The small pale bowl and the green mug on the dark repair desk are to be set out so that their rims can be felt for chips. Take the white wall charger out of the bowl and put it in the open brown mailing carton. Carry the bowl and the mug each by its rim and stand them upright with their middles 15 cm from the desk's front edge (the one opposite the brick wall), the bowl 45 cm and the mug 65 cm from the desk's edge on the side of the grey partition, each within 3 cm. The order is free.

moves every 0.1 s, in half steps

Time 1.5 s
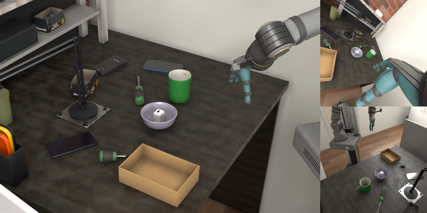C534 R552661506500600500476500597081t513490603i518589604m503590605e634604509

R502498502
R499502506500498500500t500506501i500494501m500494500
R492506515500496500500t500511501i500489501m500488500
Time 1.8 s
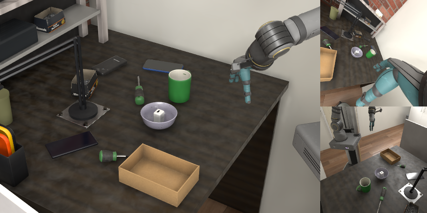C534 R552661506500600500476500597081t513491604i518587605m503588605e634604509

R482516531500492500500t500511501i500487501m500488500
R470526546500488500500t500511500i500490500m500489500
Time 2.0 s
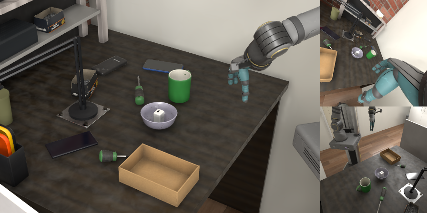C534 R550662508500600500474500597067t513499605i518578606m503579605e633604509

R456538564500482500500t500510501m500497500
R446548580500478500500t500501500i500500499m500498500
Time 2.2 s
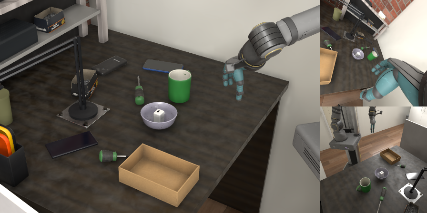C534 R547665512500600500470500595056t513505605i518573606m503575605e632604510

R437554589498476500500t500503500i500499500m500498500
R434558594498474502500t501516498i500490499m500494499
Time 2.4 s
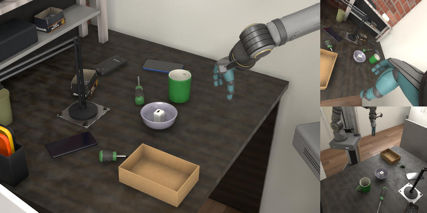C534 R542670519501600500463500593056t513506605i518574605m503575605e629605511

R432558596500472502500t500500499i500499500m500498500
R432558598500472502500t500496500
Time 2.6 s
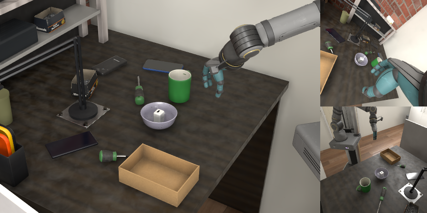C534 R536675527501600500456500590043t513514604i518568605m503571605e625607513

R432558598500472502500
R432558598500472502500
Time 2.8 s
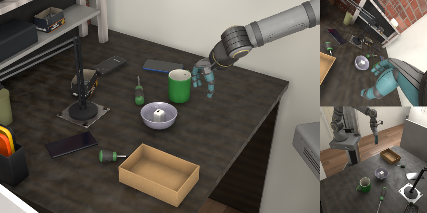C534 R530680535501600500449500586052t513507605i518572605m503572605e621609515

R432558596500472502500
R432558596500472502500
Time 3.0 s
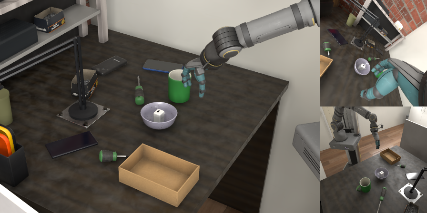C534 R524685543501600500442500582053t513506605i518572605m503572605e616612518

R432560596500472502500
R432564594500472502500
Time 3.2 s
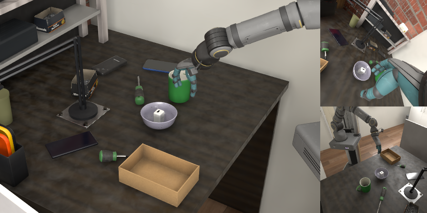C534 R519690551501600500436500577054t513506605i518572605m503572605e611616522

R434568594498472502500
R435572589498472502500
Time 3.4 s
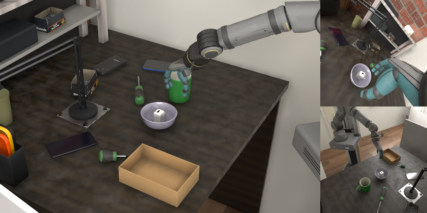C534 R513695558501600500430501571054t513506605i518572605m503572605e606622527

R442576582500474502500
R449578571500476502500
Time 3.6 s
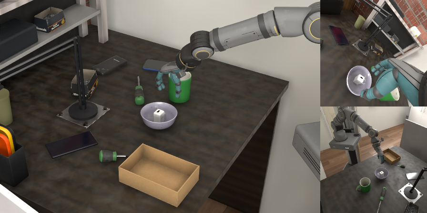C534 R508702565501600500425501566054t513506605i518572605m503572605e601629533

R461574556500480502500
R473568540500486502500
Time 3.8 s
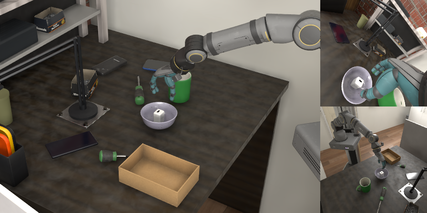C534 R504708571501600500421501561054t513506605i518572605m503572605e598636537

R485554526
R492542513
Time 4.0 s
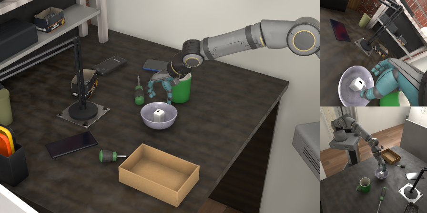C534 R502713573501600500419500558054t513506605i518572605m503572605e597641539

R497526506
hold
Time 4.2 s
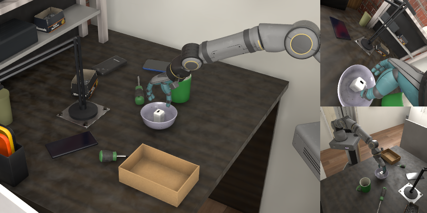C534 R502716574500600500419500558054t513506605i518572605m503572605e596643540

hold
hold
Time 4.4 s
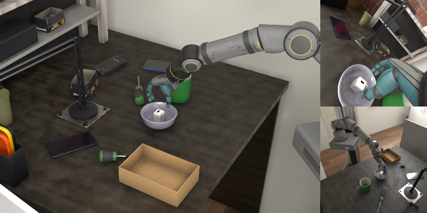C534 R502717574500600500419500558054t513506605i518572605m503572605e596644540

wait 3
R502496502
hold
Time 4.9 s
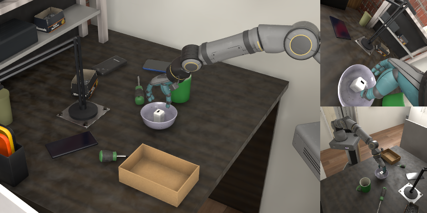C534 R502717574500600500419500558054t513506605i518572605m503572605e596644540

hold
hold
R502506500498498500500t500502500i500496500m500497500
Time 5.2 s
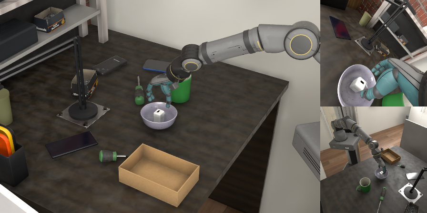C534 R502717574500600500419500558054t513506605i518572605m503572605e596644540

R500516500t500504500i500494500m500495500
R498534498m500495500
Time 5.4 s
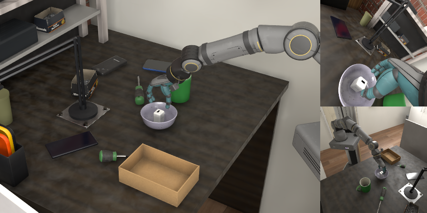C534 R502718574500600500418500557048t513508605i518568605m503569605e596644540

R496548499500496500500t500504500i500495500m500495500
R496554499t500504500i500495500m500495500
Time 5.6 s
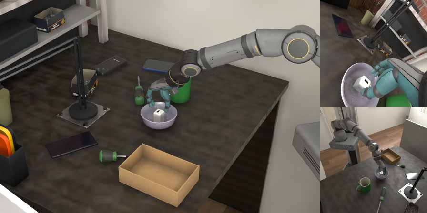C534 R501723573500600500418501557043t513510605i518566605m504566605e595647540

R498552500t500504500i500495500m500495500
R500540500t500504500i500495500m500495500
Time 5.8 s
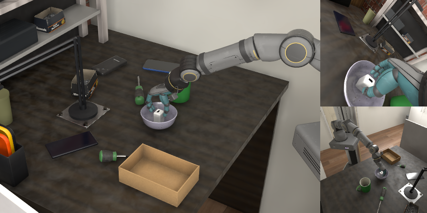C534 R501727574500600500417501556037t513513605i518562605m504563605e594650540

R502528500t500504500i500495500m500495500
R502516500t500504500i500495500m500495500
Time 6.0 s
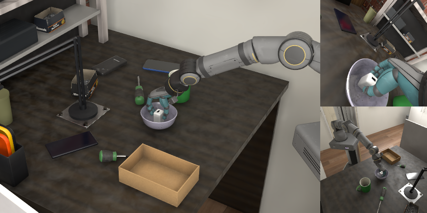C534 R501729573500600500417501556032t513515605i518559605m504560605e593651540

Rt500505500i500495500m500495500
Rt500505500i500495500m500495500
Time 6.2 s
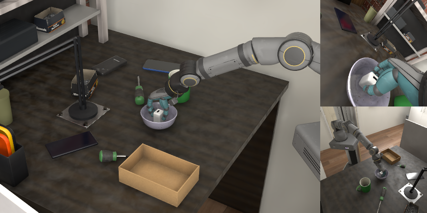C534 R501730573500600500417500556026t513517605i518556605m504557605e593652540

Rt500506500i500495500m500495500
Rt500501500i500499500m500499500
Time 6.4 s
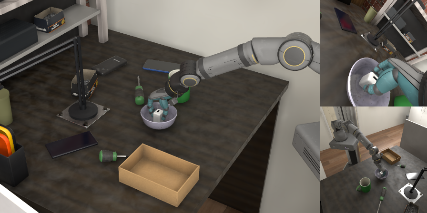C534 R501730573500600500417500556024t513518605i518555606m504555606e593652540

Rt500506498i500498499m500499499
Rt500511497i500495498m500497498
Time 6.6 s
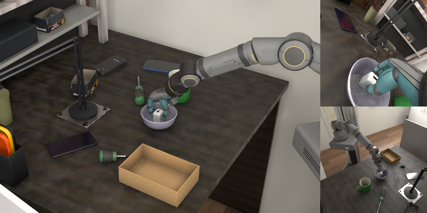C534 R501730573500600500417500556024t513519605i518555605m504556605e593652540

Rt501514497i500493498m500496498
hold
